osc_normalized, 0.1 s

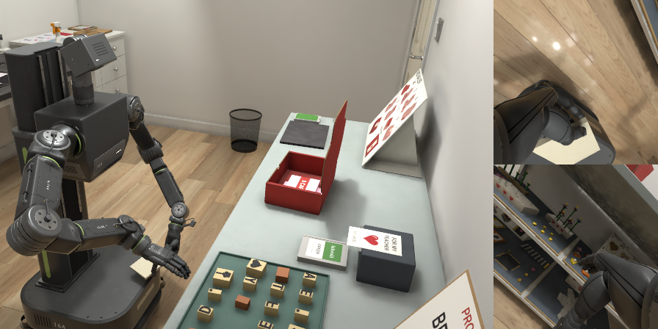R 433 -206 538, 27 2 -96, 96 6 27, 81, tips 12 -19 100, 18 97 100, 3 97 101, -11 98 98, -24 94 81. L 261 127 306, -3 -98 -21, 0 -21 98, 4, tips 12 -27 104, 21 -44 105, 1 -44 104, -9 -34 48, -18 -34 43. Base. Camera 892 -1163 1430, -22 87 -44, 96 27 5

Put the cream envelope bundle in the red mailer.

[0.000, 0.000, 0.000, 0.000, 0.000, 0.000, -1.00, 0.000, 0.000, 0.000, 0.000, 0.000, 0.000, 0.000, 0.000, 0.000, 0.000, 0.000, 0.000, 0.000, 0.000, 0.000, 0.007, -0.007, 0.011, 0.000, 0.000, 0.000, 1.00, 0.000, 0.000, 0.000, 0.000, 0.000, 0.000, 0.000, 0.000, 0.000, 0.000, 0.000, 0.000, 0.000, 0.000, 0.000, 0.000, 0.000, 0.000]
